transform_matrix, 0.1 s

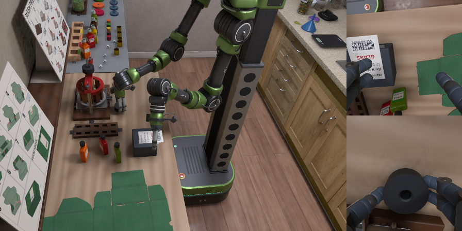R 549 59 25, 0 0 -100, -26 97 0, 50, tips 0 -33 145, 12 33 146, -12 34 146. L 407 435 176, 0 0 -100, 18 98 0, 90, tips 0 54 146, 12 -53 147, -12 -52 146. Base. Camera 555 1306 1170, -17 -70 -69, -98 16 9
right matrix: -0.966 -0.257 0.001 0.549 -0.257 0.966 0.001 0.059 -0.001 0.001 -1.000 0.025; gripper: 0.050; thumb: 0.000 -0.033 0.145; index: 0.012 0.033 0.146; middle: -0.012 0.034 0.146
left matrix: -0.984 0.177 0.002 0.407 0.177 0.984 -0.001 0.435 -0.002 -0.001 -1.000 0.176; gripper: 0.090; thumb: 0.000 0.054 0.146; index: 0.012 -0.053 0.147; middle: -0.012 -0.052 0.146
base: 0.000 0.000 0.000

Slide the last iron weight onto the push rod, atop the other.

right matrix: -0.966 -0.258 0.002 0.550 -0.258 0.966 0.002 0.059 -0.002 0.001 -1.000 0.031; gripper: 0.035; thumb: 0.000 -0.013 0.138; index: 0.012 0.015 0.142; middle: -0.012 0.015 0.142
left matrix: -0.984 0.177 0.002 0.406 0.177 0.984 0.000 0.435 -0.002 0.000 -1.000 0.176; index: 0.012 -0.052 0.147; middle: -0.012 -0.053 0.146
